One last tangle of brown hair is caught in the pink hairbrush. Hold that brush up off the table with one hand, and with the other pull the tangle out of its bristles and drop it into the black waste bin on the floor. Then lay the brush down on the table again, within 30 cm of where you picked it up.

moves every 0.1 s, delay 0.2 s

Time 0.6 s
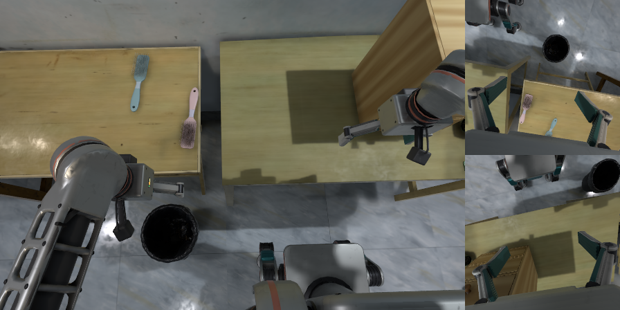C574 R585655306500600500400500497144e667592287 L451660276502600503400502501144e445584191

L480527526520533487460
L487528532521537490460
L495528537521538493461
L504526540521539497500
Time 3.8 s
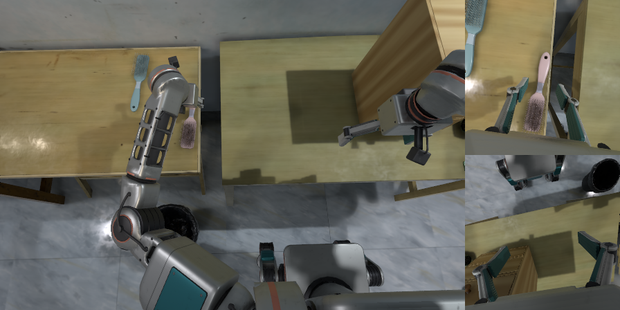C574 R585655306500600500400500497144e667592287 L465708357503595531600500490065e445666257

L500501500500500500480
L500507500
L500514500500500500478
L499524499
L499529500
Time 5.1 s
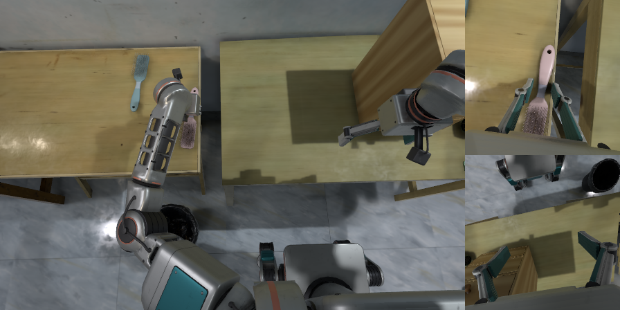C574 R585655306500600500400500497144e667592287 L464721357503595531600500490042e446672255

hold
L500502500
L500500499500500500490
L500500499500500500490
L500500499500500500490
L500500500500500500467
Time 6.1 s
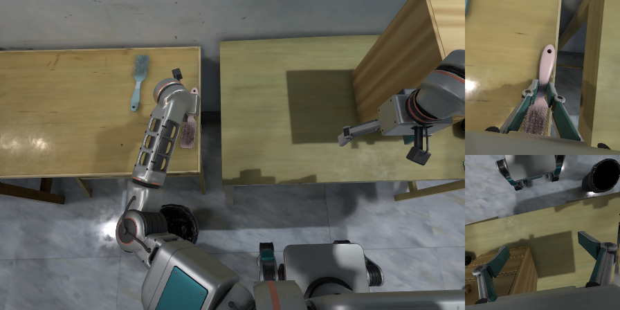C574 R585655306500600500400500497144e667592287 L464722357503595531600500491021e446672255

L500494500
L501488500
L503476499502501501500
L506467498505502503500
L513460496512504507500
R500500500500500501490 L519457494519506511500
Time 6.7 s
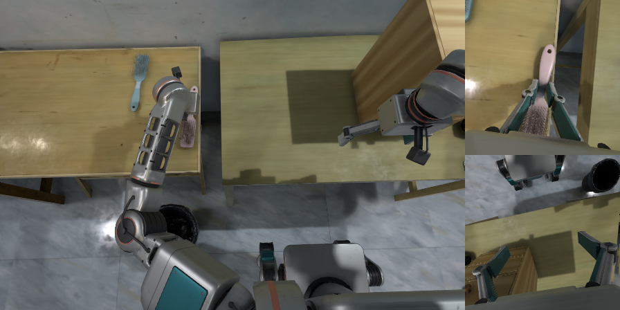C574 R585655306500600500400500497144e667592287 L465718357503595531600500490021e446670255

R499498501499502503500 L527457491525508515500
R497495502498504507480 L532457490529510517500
R494491505497508512500 L535457489531511518500
R491487507496512518489 L536456489532512519500
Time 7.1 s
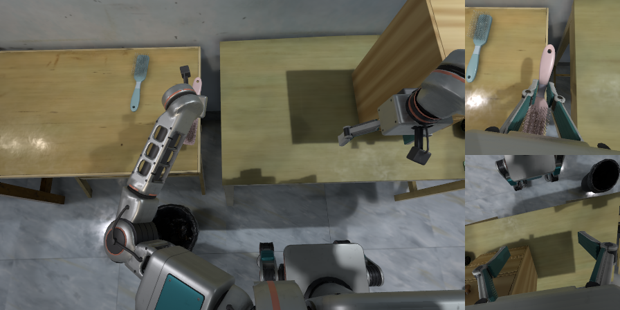C574 R585655306499600500400499498143e668592287 L470704355495587549598514486021e440668249

R489483509495515523500 L537455489533512519500
R488481510494517526490 L537455489533512519500
R487480511494517527500 L537455489533511519500
R487479511494517527490 L537455488533511519500
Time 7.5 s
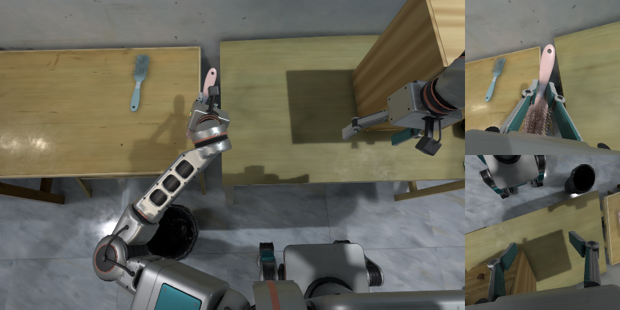C574 R582651308481598497402482510115e675598289 L481690352486562577590540484021e436668239

R487479511494517527500 L537455488533511519500
R487479511493517527490 L537455487533511519500
R487479511493517527500 L537455487534511519500
R487479511493517527490 L537455487534511520500
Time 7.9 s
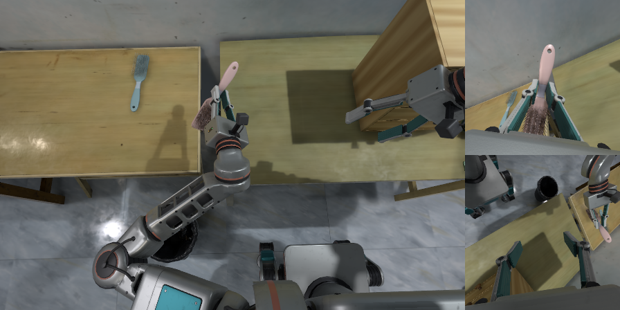C574 R578644312452588497416455530095e688608291 L494675348488526596577563493021e435672235

R488478511494518527500 L537455487534511520500
R488478511494518527490 L537455487533511520500
R488478512494518527500 L537456486533511520500
R488479512494517527490 L537457486533511520500
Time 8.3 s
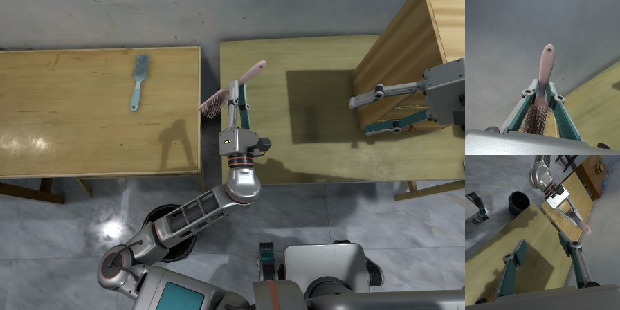C574 R573637315428569504441436549075e697621291 L506660343499486599562578512021e437676232

R488479512494517527500 L538457485533512520500
R489479511494517527495 L538457485533512520500
R489479511494516527500 L537458485532511519500
R490480510494515525500 L534463486530510518500
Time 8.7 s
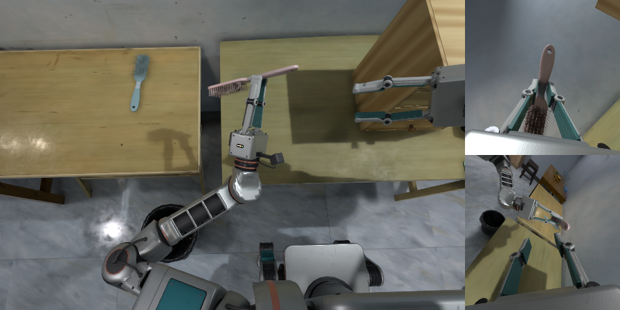C574 R569630319412545517474426562055e703631289 L518645339517453586547581535021e438678234

R493483508495512521500 L527471489524508515500
R495487505496509515500 L519479492517506511500
R497493502498505509500 L511487495510503507500
hold
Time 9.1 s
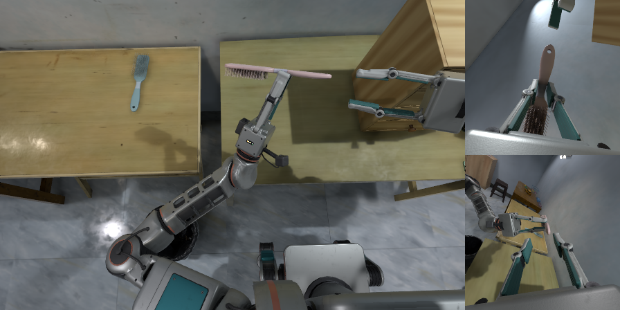C574 R566624323407521531507428569050e704641289 L530632334538432563536573557021e440677239

hold
hold
hold
R493501503500500500495e494497503
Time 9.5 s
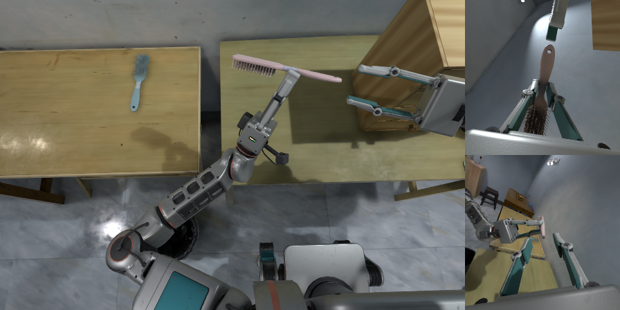C574 R565622323407514534515430570050e704644290 L532629333544430556534570562021e440676241

R485502506500500500491
R474503510 L500500500
R465505513499501500500
R462505515
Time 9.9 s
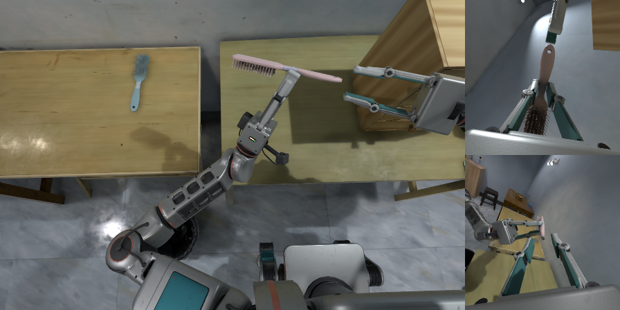C574 R563622325407514534515430570041e702644290 L532629333543429556534570563021e440676241

R462505514
R467504512500500501500
R474504510
R481503507
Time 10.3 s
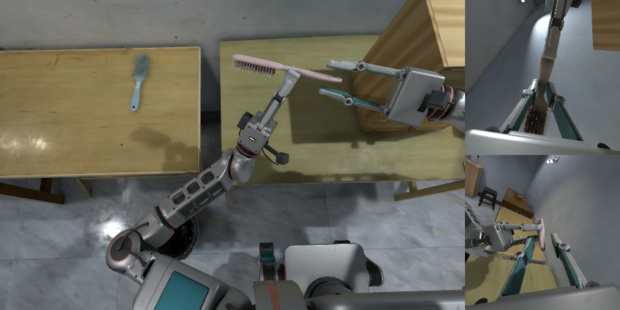C574 R550624329407514535516431570041e690645295 L532629333543429556534570563021e440676241

R487502505
R492501502
hold
R499500501
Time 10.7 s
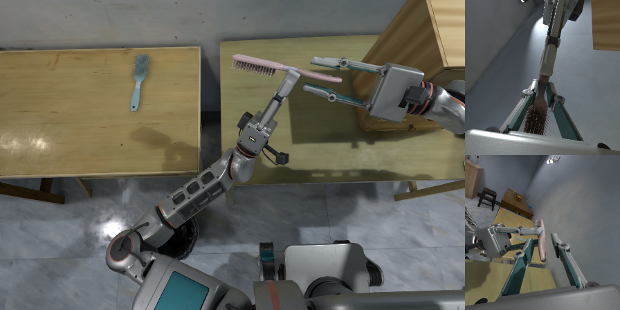C574 R544625332407514534516430570041e683646298 L532629333543429556534570563021e440676241

R500500500500500500460
hold
hold
R500500500
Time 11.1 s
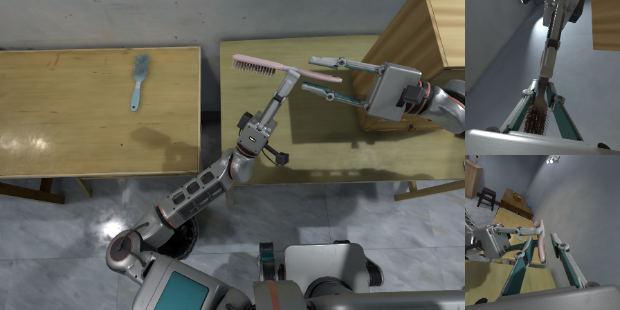C574 R543625332407513535516430570032e682646298 L532629333543429556534570563021e440676241

hold
hold
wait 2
L500500500500500499539
hold
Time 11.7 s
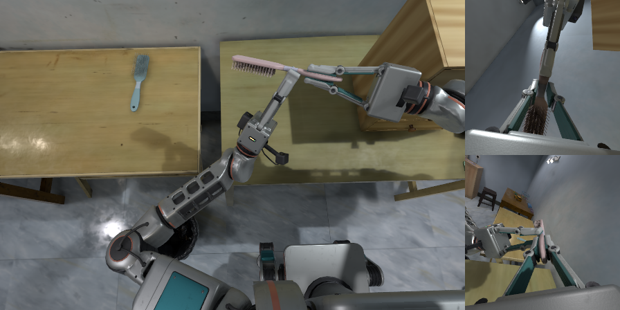C574 R543625332407514534516431570010e682646298 L532629333544430556534570563020e440676241

hold
L500500500500500500500
hold
hold
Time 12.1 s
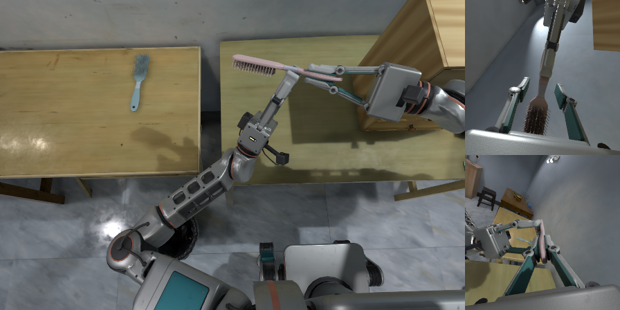C574 R543625332407514535516430570010e682646298 L532629333543429556534570563060e440676241

L499502498
L497505496
L493511491e493495491
L488518486
L484523483501501501500
L480525485502504503500
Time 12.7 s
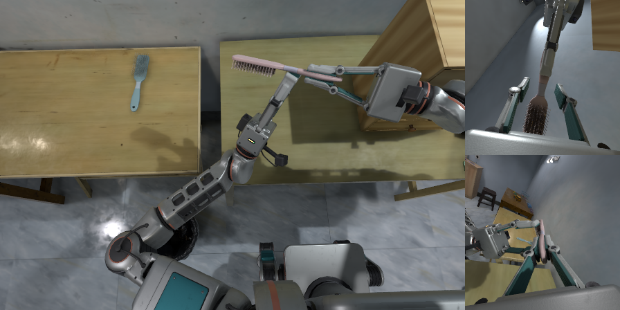C574 R543625332407514534516430570010e682646298 L532631332543429556534570563060e439676240

L476523491504507506500
L474520499505511510500
L472517506507514512500
L470514510508516514500
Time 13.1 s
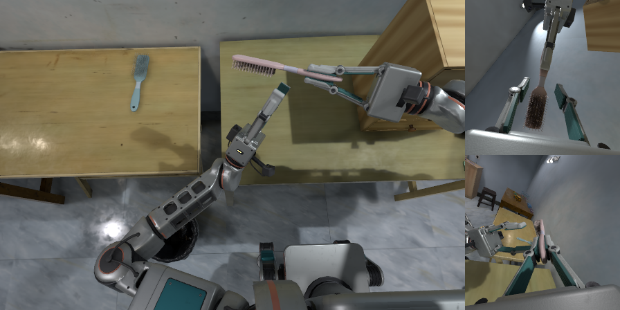C574 R543625332407514534516430570010e682646298 L525638327547430553534570563060e435672233

L469514513508517515500
L469513514508518516500
L471513514507517516500
L472513513507516515500
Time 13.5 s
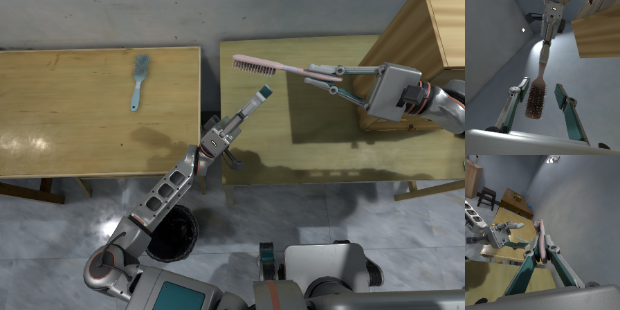C574 R543625332407514535516430570010e682646298 L515643329565434537534569563060e433666233

L476511511505514512500
L481509508504511509500
L488506505502507506500
hold
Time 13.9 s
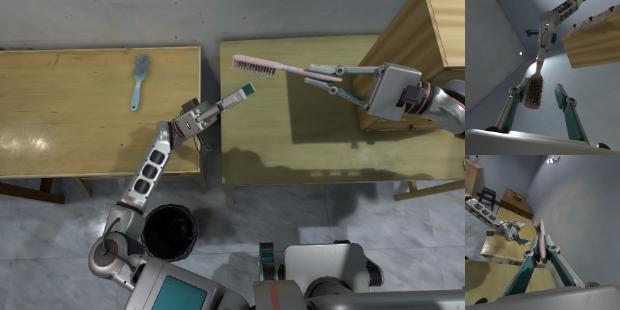C574 R543625332407514535516430570010e682646298 L506648334581444518534570563060e436666241

hold
hold
hold
R498496497500499502500
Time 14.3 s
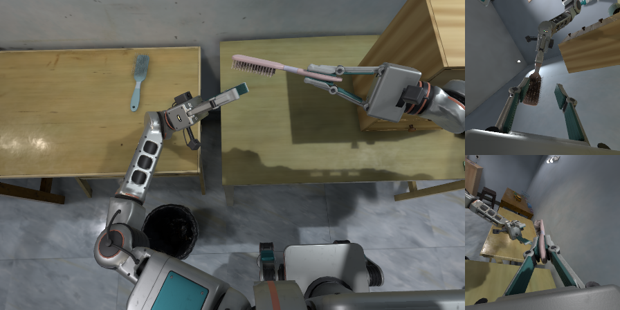C574 R543625332407514535516430570010e682646298 L503649335585448512534570562060e438666245

R497493494501497503500
R499496497500499501500
R502503503500502498500e502495499
R505509508499504496500e503493499
R505510509499504496500
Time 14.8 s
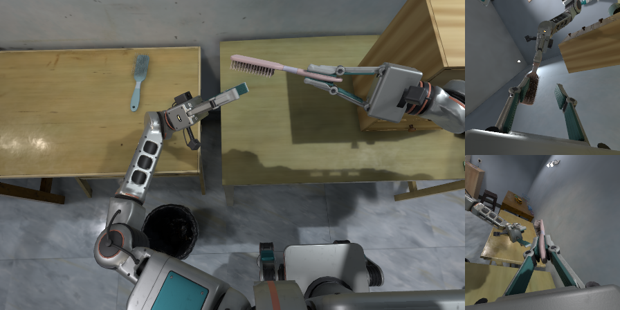C574 R543623331406512533516431570010e682646298 L503649335585448512534570562060e438666245

R502504504500502498500
R498497498500499501500
R495491492501496504500
R495489490501495505500
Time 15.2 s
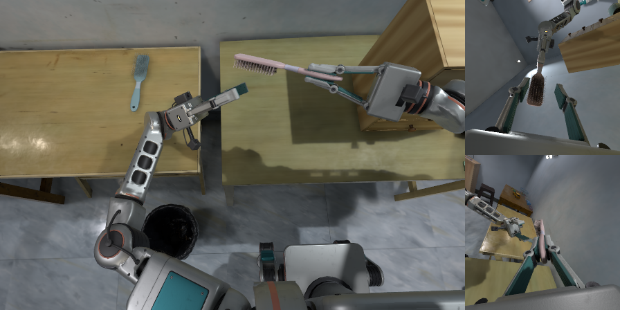C574 R544626333408516536516430570010e683645298 L503649335585448512534571562060e438666245

R498496496501498503500
R502503503500501499500
R504509508499504496500
R505510509499505495500
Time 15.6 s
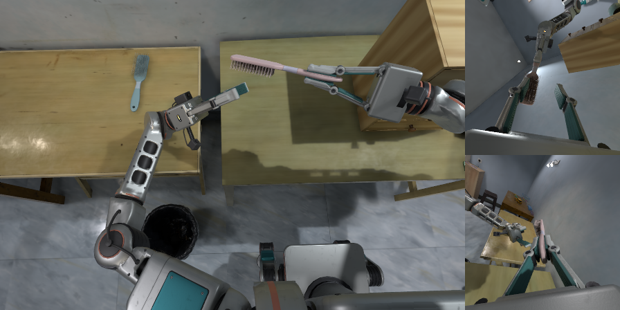C574 R543623331406512533516430570010e682646298 L503649335585448512534570562060e438666245

R502504504500502498500
R499497497500499502500
R496491492501496504500
R495489491501495505500
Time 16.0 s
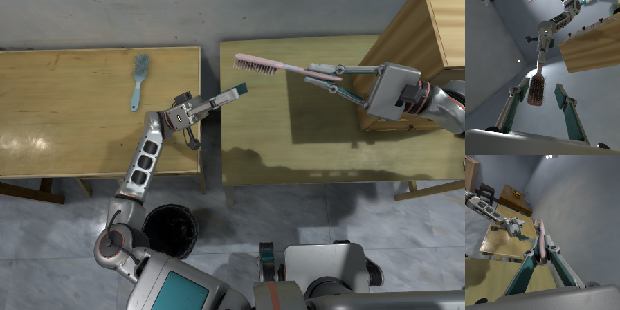C574 R544626333408516536516430570010e682645298 L503649335585448512534570562060e438666245

R498495496501498502500
R502503503500501499500
R505509508499504496500
R505510509499505496500
